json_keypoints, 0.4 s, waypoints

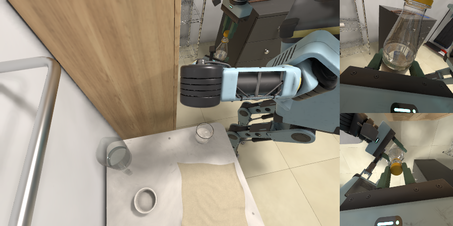R 364 75 343, 0 -1 -100, 84 -55 0, 30. L 365 62 204, 3 -97 -25, -100 -3 0, 59. Camera 218 721 750, 29 -40 -87, -83 -55 -2
{"right": {"points": [364.1, 76.1, 462.6, 343.3, 89.1, 342.5, 385.3, 61.7, 342.7]}, "left": {"points": [361.8, 177.9, 234.2, 325.4, 60.6, 204.3, 404.8, 62.9, 204.0]}}

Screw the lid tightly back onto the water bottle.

{"right": {"points": [366.4, 74.7, 453.3, 348.8, 85.6, 333.2, 384.2, 62.4, 333.4]}, "left": {"points": [361.6, 178.1, 235.0, 326.9, 60.8, 205.1, 402.9, 63.0, 204.9]}}
